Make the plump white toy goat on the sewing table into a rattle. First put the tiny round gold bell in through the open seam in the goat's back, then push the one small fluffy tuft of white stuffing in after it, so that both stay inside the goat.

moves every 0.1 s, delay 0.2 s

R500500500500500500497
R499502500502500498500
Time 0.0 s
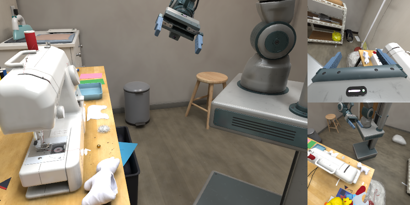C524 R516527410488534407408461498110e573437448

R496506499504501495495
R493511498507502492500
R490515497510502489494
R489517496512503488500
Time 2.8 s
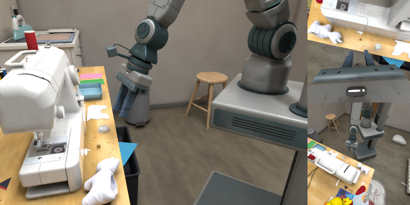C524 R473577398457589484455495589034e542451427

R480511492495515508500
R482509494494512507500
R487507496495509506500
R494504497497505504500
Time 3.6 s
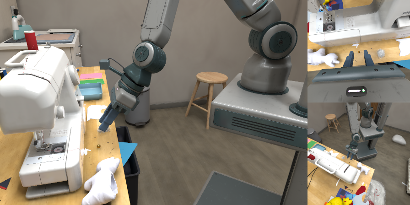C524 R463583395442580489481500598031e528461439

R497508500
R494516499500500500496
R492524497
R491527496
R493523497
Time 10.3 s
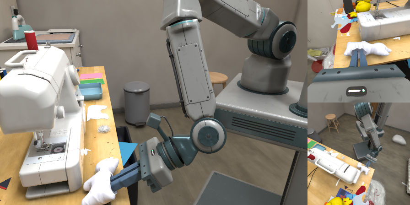C524 R479592350413549490489500599006e517490403

R499490532501500494500
R488493544501500492508
R485495548501499491500
R485497548501499491504
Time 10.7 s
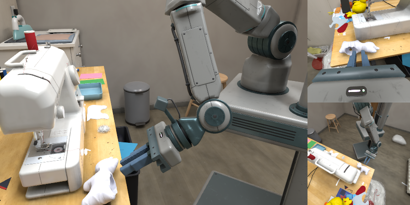C524 R480588362417555490489500599023e518480413

R484499549501499491500
R484501550501499491504
R484502550502500491500
R484502550502500491504e510484534
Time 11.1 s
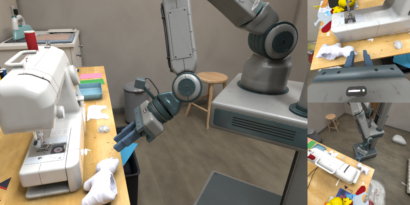C524 R473587383425566490487500599031e519472433

R484502549501499491500e511486532
R484502549501499491504
R485502548501500491500
R487502541501500492500
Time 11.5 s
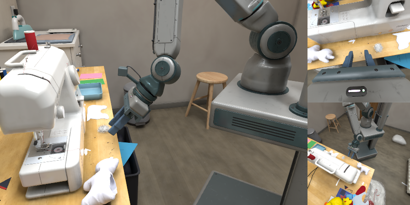C524 R466588407436576491486500599039e523466447

R490501531501500494500
R494500518
R498500507500500499500
hold
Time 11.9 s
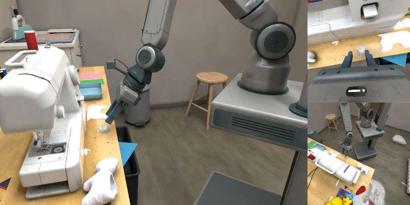C524 R462589418442581492486500599039e526464454

R500500500
hold
R498503500
R494510499
R491516498
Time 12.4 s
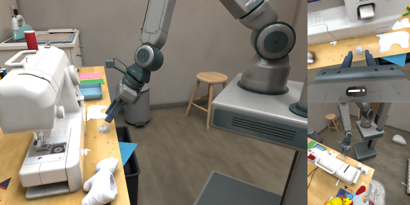C524 R462589419442581492486500599039e526464454

R491518499
R493516499
R495513500
R497509500
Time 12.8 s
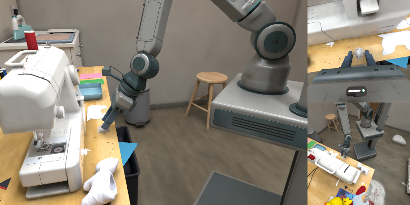C524 R458596418442581492486500599039e520471455

R499504500
hold
hold
R500500500500500500469
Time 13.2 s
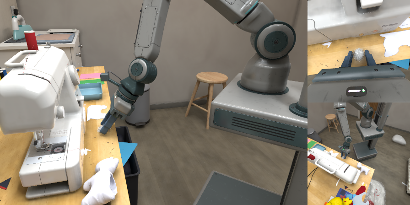C524 R457599418442581492486500599039e518473456

hold
hold
R500499500500500500497
hold
R500500500500500500505
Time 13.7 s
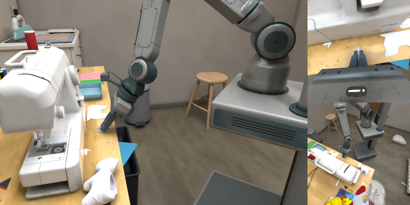C524 R457599418442581492486500599002e518473455

R502495499
R506485497500500501500
R512480487500500504500
R518482473499500508500
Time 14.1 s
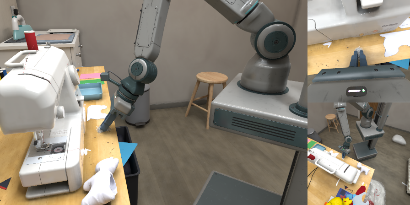C524 R458597418442581492486500599005e520471455

R521487461498500510500e499498481
R522492455498501511500e494504472
R523495452499501511500
R524496452499501511500
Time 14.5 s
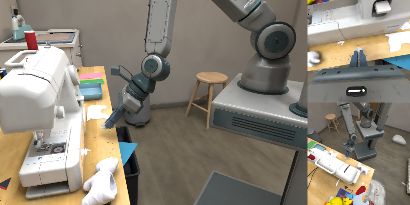C524 R466590405432573490486500599005e520469447

R523495452499501511500
R523496452499500511500
R521497452498500511500
R520498451498501511500
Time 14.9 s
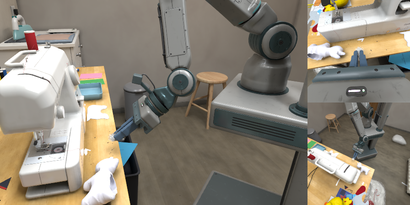C524 R476588384421561490487499599005e516476430

R518501450499501511500
R515503449499501511500
R511503456498501509500
R508502467499500507500
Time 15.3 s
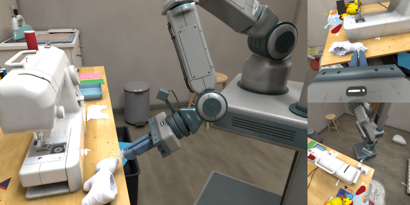C524 R484588363412547490488499599005e515487409

R505501481
R502501492500500502500
hold
hold
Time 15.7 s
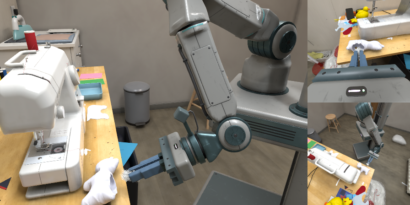C524 R487589350409540490489500599005e517493400

R500499501
hold
hold
R500499501
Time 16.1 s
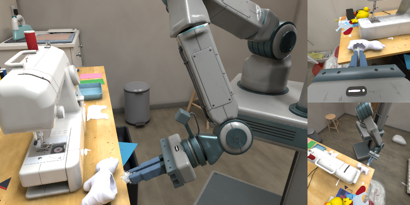C524 R487589350408539490489500599005e517493400

hold
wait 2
R492502499
R485505498
R482507498e497504501
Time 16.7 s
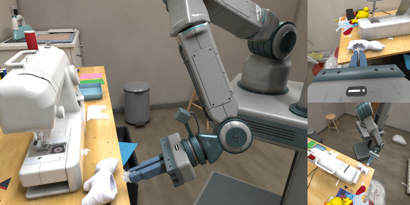C524 R487589350408539490489500599005e516493401

R483507498e497504501
R484507498e497506501
R484508499
R486507499
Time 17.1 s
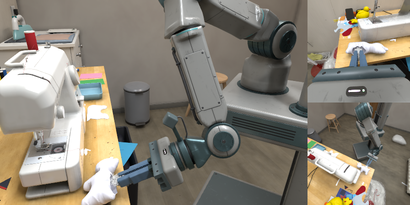C524 R480592349408539490489500599005e515496401

R488505499
R493503499
R498501500500500500519
R500500500
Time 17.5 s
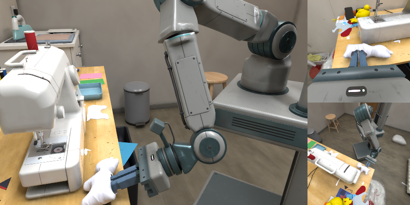C524 R473595349408539490489500599005e514498402

hold
hold
hold
hold
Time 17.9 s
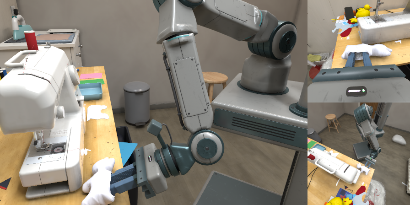C524 R473595349408539490489500599022e514498402

R500499500500500500490
R500499500500500500490
R500500501499500500495
hold
